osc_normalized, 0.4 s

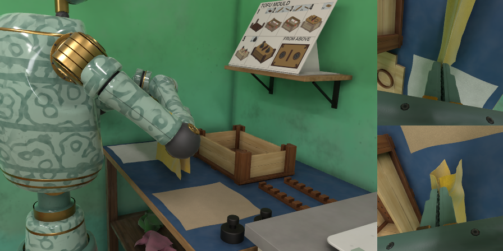R 411 -70 954, 34 -1 -94, -94 2 -34, 2. L 412 129 956, 33 -1 -94, -94 0 -33, 2. Base. Camera -119 -1127 1307, 45 86 -23, 89 -46 2

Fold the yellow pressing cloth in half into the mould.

[0.000, 0.000, 0.000, 0.000, 0.000, 0.000, 1.00, 0.000, 0.000, 0.000, 0.000, 0.000, 0.000, 1.00, 0.000, 0.000, 0.000]
